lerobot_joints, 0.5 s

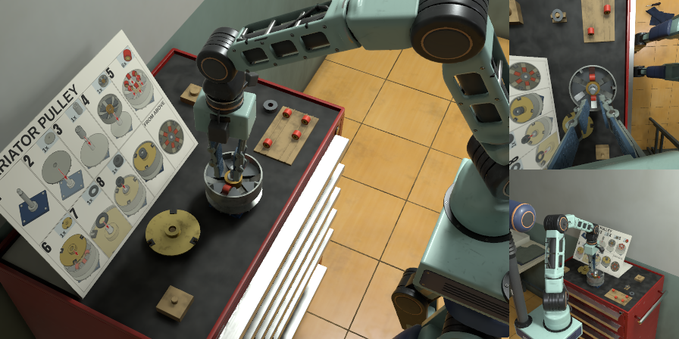R joints -41 25 -29 101 14 58 84, 488 149 121, 0 1 -100, -98 -22 0, 24. Torso joints 428. Base. Camera 89 809 1085, 29 -55 -78, -89 -46 0
{"j1.pos": -40.8, "j2.pos": 24.7, "j3.pos": -29.1, "j4.pos": 100.6, "j5.pos": 14.2, "j6.pos": 58.1, "j7.pos": 84.0, "grip.pos": 17, "t1.pos": 427.7, "forward.pos": 0.0, "left.pos": 0.0, "turn_left.pos": 0.0}

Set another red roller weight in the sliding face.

{"j1.pos": -32.2, "j2.pos": 20.1, "j3.pos": -26.7, "j4.pos": 105.4, "j5.pos": 11.2, "j6.pos": 56.9, "j7.pos": 58.0, "grip.pos": 17, "t1.pos": 427.7, "forward.pos": -0.1, "left.pos": 0.2, "turn_left.pos": 0.0}
